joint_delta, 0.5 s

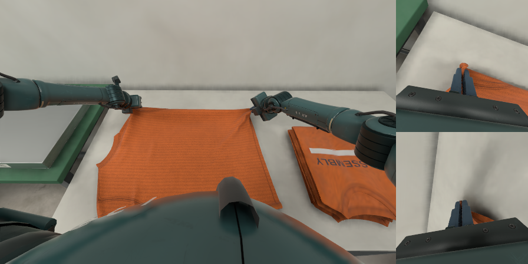R joints 73 17 -105 43 -99 25 -97, 718 -143 855, 62 23 -75, -50 -62 -60, 4. L joints 84 50 -121 75 -132 32 77, 627 406 871, 62 16 -77, 27 -96 1, 5. Torso joints 455. Base. Head 10 50. Camera 107 14 1378, 63 11 -77, 17 -98 0

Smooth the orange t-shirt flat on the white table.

R500500500500499498501497 L500500500501498500501502 B506500500
